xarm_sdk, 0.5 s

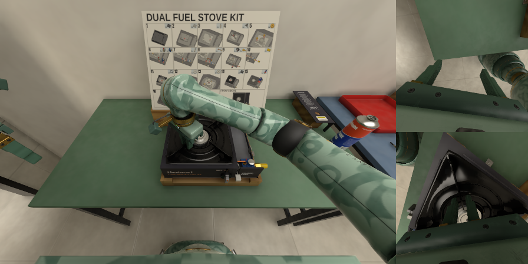R 439 39 145, 3 -1 -100, 71 71 1, 19. L 334 431 256, 0 0 -100, -35 -94 0, 87. Base. Head 0 50. Camera 153 0 545, 64 0 -76, 0 -100 0
right.set_servo_cartesian([439.4, 38.6, 145.2, 179.5, 1.7, 134.9])
right.set_gripper_position(143)
left.set_servo_cartesian([334.2, 431.1, 255.7, 179.8, 0.0, -20.4])
left.set_gripper_position(672)
base.move(0.0, 0.0, 0.0)
head.move(0.0, 49.9)

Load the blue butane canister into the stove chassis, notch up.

right.set_servo_cartesian([440.3, 39.3, 181.5, 179.5, 1.8, 134.9])
left.set_servo_cartesian([334.2, 431.0, 255.8, 179.8, 0.0, -20.4])
